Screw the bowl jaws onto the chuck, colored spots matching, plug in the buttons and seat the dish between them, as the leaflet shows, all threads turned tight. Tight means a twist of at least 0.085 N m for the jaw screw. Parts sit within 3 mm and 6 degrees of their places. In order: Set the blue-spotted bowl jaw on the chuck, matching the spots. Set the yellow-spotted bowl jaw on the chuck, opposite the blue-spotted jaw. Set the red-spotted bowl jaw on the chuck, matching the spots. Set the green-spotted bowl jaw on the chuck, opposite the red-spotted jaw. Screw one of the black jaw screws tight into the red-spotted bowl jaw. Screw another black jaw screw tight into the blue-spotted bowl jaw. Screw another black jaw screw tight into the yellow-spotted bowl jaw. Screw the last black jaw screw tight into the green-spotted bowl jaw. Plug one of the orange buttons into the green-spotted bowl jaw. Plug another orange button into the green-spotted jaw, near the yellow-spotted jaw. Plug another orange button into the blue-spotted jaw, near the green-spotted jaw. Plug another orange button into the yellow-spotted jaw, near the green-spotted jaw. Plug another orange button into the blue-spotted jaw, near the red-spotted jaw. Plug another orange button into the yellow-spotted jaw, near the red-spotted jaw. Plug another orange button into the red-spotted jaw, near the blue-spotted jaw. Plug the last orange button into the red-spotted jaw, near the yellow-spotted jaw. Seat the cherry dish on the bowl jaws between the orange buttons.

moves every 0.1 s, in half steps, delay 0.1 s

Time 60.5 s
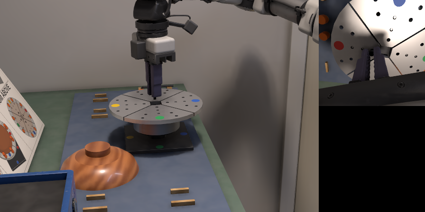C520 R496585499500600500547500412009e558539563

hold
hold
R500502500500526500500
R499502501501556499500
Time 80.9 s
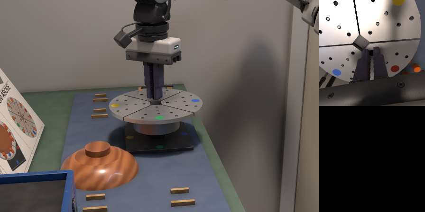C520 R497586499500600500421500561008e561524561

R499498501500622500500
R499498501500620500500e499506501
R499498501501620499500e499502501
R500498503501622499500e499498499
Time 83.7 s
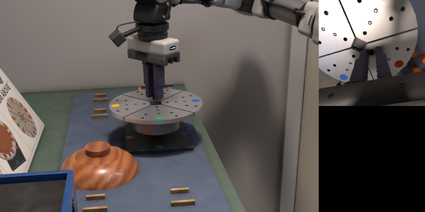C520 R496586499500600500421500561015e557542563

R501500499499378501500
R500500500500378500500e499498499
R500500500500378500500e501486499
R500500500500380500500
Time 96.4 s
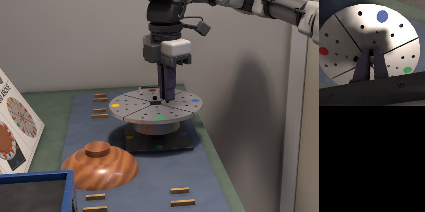C520 R503585493500600500556500417009e558541563

hold
R499502501500526500500
R499502501500556500500
R499502501500586500500
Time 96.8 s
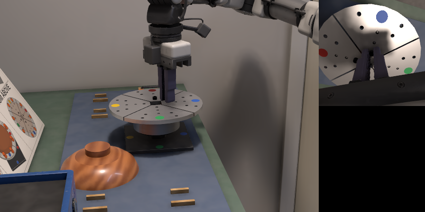C520 R503586493500600500551500414009e558541563

R499502501500606500500
R500502503500618500500
R500502503500622500500
R500502503500622500500
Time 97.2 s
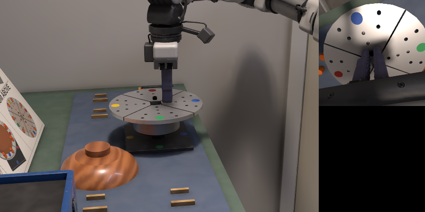C520 R503586493500600500484500401008e559536563

R499500501500622500500e510458493
R499500501499620499500
R499500501499620499500
R499500501500622500500
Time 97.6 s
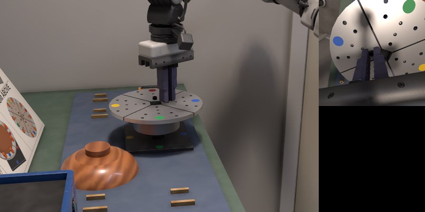C520 R503586493500600500415500447009e561528562

R500500503501622499500e503482494
R499500501501622499500e500492497
R499500501500620500500e499504501
R499500501500620500500e500500500
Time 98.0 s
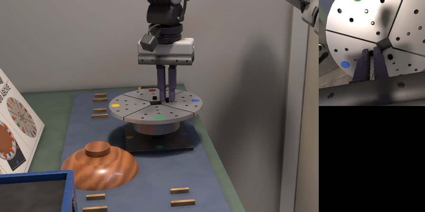C520 R503586493500600500404500529009e562524561

R499500501500620500500e501496499
R499500501500620500500e500502500
R499500501500620500500
R499500501500620500500e500500500
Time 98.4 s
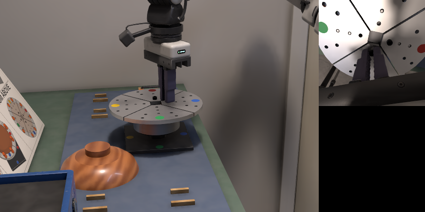C520 R503586493500600500458500591009e562524561

R499500501500620500500e500500500
R499500501499620499500e499504501
R499500501499620499500e500500500
R499500501500620500500e501496499
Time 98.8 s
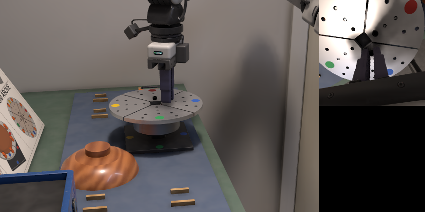C520 R503586493500600500540500592009e562524561

R499500501501620499500e499506501
R499500501501620499500
R499500501500616500500e506476495
R499500501500598500500
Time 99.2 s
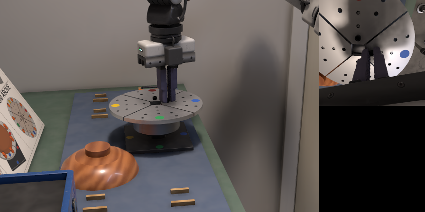C520 R503586493500600500595500530009e562523561

R497498503500570500510
R499498501500516500507
R499498501500464500500
R499500501500418500500
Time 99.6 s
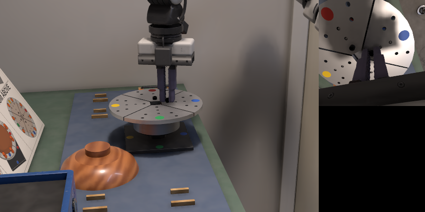C520 R503586493500600500599500483008e563519560

R501500501501390501500
R500500500501378501500e490546512
R500500500500378500500
R500502500500378500500
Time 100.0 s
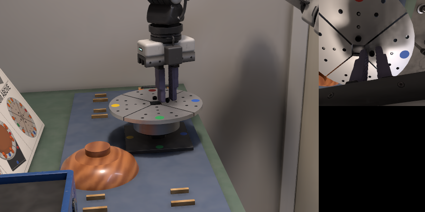C520 R503586494500600500587500550016e562526562

R501502499501378501500
R501500499501378501500
R500500500500378500500
R500500500500378500500
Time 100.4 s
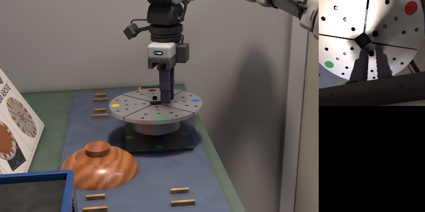C520 R503586493500600500518500598016e560534563

R500500500500378500500
R500500500500378500500e490536501
R500502500500378500500e492528500
R500502500499378501500e501496499
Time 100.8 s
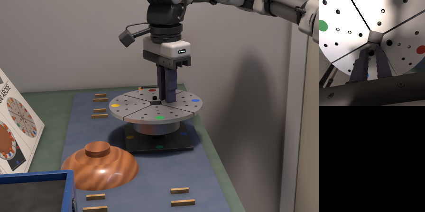C520 R503586494500600500437500578016e558540563

R500500500499378501500
R500498500500380500500
R500500500500378500500e499498499
R500500500500378500500e504488502
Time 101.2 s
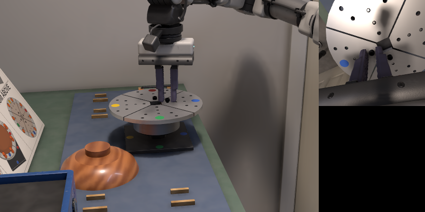C520 R503586494500600500400500503016e558542563

R500500500499378501500
R500500500499378501500e499500499
R500500500501378501500e503490500
R501500499501378501500
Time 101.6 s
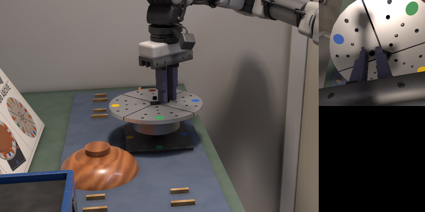C520 R503586494500600500433500426016e558541563

R501500499500378500500e499510501
R499500501500378500500e503490500
R499500501500382500485
R500500500500400500500
